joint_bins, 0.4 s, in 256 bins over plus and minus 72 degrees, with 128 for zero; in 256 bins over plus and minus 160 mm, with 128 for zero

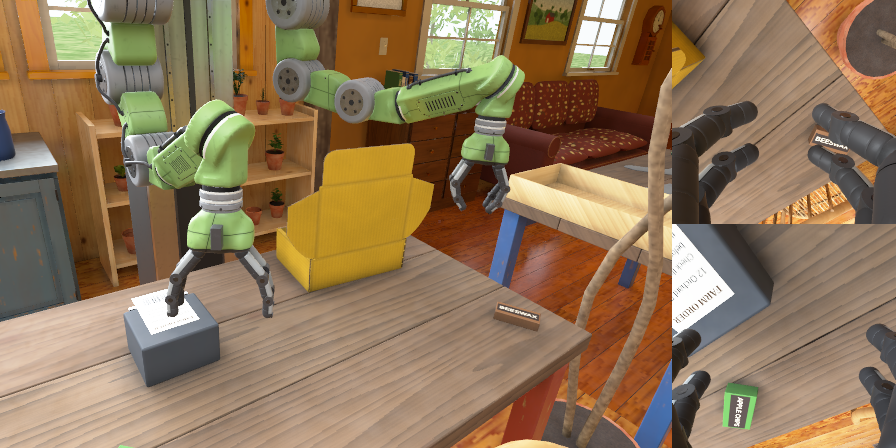R joints 10 -22 48 92 118 143 66, 436 -280 131, 11 -11 -99, 69 72 0, 121, tips 18 -69 146, 18 69 146, -18 69 146, -18 -69 146. L joints 12 5 65 42 60 -142 -101, 563 279 194, 4 -6 -100, 83 56 0, 39, tips 18 28 146, 18 -27 147, -18 -28 147, -18 28 147. Torso joints 753. Base. Camera 930 -615 538, -59 70 -41, 74 67 7

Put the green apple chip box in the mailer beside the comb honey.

135 132 128 123 135 123 112 248 128 126 128 128 129 128 128 129 128 128 126 128 128 128 128 128 128 128 128 80 128 128 128 128 128 128 128 128 128 128 128 128 128 128 128 128
